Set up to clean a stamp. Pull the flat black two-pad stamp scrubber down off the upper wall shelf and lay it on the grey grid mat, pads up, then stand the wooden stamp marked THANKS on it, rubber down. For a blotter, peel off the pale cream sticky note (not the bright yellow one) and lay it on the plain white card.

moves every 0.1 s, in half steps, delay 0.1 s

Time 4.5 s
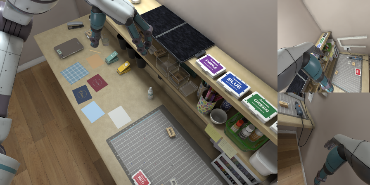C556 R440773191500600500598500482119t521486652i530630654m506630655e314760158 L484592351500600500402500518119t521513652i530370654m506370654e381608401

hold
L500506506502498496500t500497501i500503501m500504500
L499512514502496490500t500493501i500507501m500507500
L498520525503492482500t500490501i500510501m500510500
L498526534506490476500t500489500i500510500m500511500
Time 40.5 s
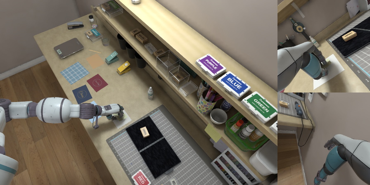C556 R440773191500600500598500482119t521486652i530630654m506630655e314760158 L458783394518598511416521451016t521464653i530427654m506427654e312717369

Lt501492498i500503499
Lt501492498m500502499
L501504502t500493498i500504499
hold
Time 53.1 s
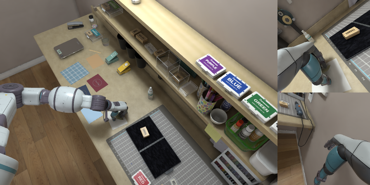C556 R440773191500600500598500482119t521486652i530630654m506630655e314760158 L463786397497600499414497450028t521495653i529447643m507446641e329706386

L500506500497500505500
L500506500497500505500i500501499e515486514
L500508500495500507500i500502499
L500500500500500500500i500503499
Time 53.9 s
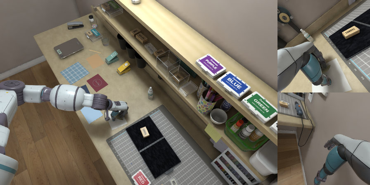C556 R440773191500600500598500482119t521486652i530630654m506630655e314760158 L463786397495600497414494450028t521495653i529448643m507446641e331704388

hold
L500506500497500505500
L500508500495500510500i500500499
L501508502497500508500
L500508500498500504500
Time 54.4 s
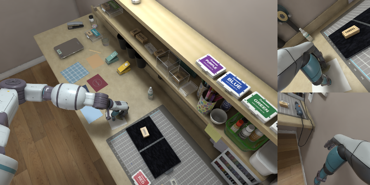C556 R440773191500600500598500482119t521486652i530630654m506630655e314760158 L463786397490599495414489450029t521496653i529447643m507446641e334702390

hold
L497506500
Lt499506500
Lt497511500i500501501
Lt497512499i500502501
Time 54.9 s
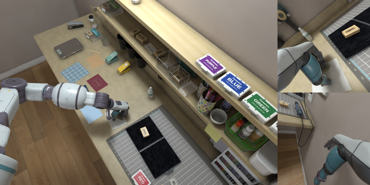C556 R440773191500600500598500482119t521486652i530630654m506630655e314760158 L463786397490599494414489450031t521498653i529447643m507446641e334702390

Lt496511498
Lt496512496
Lt495512495i500499500
Lt496513494i500498499
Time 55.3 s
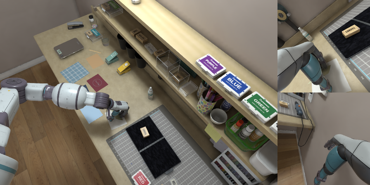C556 R440773191500600500598500482119t521486652i530630654m506630655e314760158 L463787397490599494414488450050t516518650i529449644m507446641e334702390

Lt495511494i500497499
Lt499501500i500499500
Lt503491504
Lt505488506
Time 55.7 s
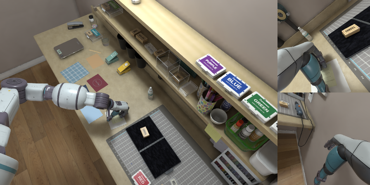C556 R440773191500600500598500482119t521486652i530630654m506630655e314760158 L463787397490599494414488450059t512526646i529447643m507446641e334702390

Lt504492504i500501500
Lt502494502
L500498500t501496501
L500486500
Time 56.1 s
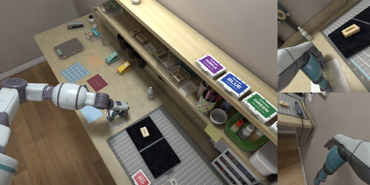C556 R440773191500600500598500482119t521486652i530630654m506630655e314760158 L463787397490599494414488450047t517515651i529448643m507446641e334702390

L500470500t500499501
L500450500
L500440500
L499458498
